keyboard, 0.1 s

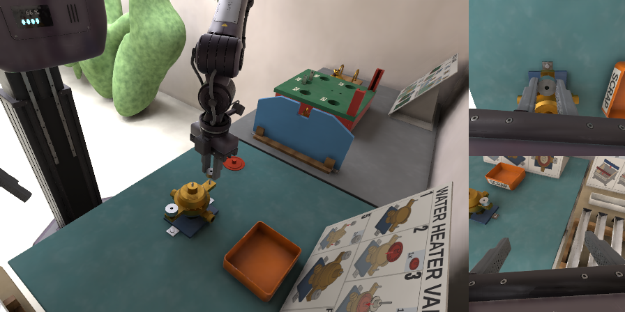R -327 355 253, 77 60 -20, -20 -5 -98, 110. L -10 441 506, 0 100 0, 75 0 -66, 25. Base. Camera 548, 7 61 79, 99 -11 0

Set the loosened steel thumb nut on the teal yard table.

L> d1 r4 w7 e4 x25
